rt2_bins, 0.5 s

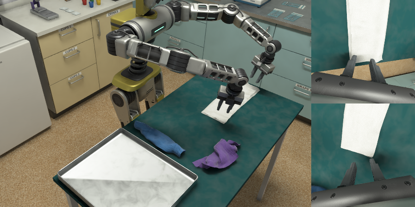R 491 2 88, -23 6 -97, 90 39 -19, 36. L 512 350 85, -24 -2 -97, -92 33 22, 35. Base. Camera 881 -1111 1003, -45 64 -62, 81 58 1

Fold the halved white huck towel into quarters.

0 130 100 139 136 117 201 172 123 100 133 125 120 97 174 128 128 128
